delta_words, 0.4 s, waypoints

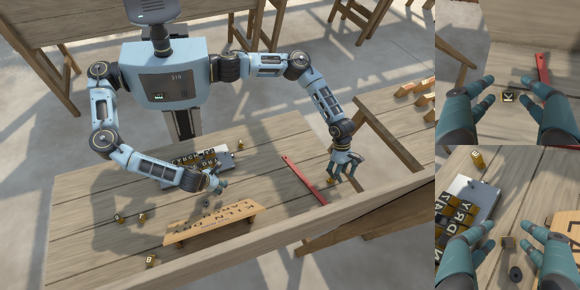R -8 849 375, 40 84 37, 67 0 -74, 41, tips 19 -29 131, 19 29 131, -19 29 131, -19 -29 131. L 517 844 394, 24 84 -49, -90 0 -44, 41, tips 19 29 131, 19 -29 131, -19 -29 131, -19 29 131. Base. Camera 1791, -1 84 55, 100 1 0

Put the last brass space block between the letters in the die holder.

R right 1 down 27 away 1 ccw 1 open 1t500500500m500500500r500500500 L right 0 open 1t500500500i500499500m500500500r500500500 B500500500
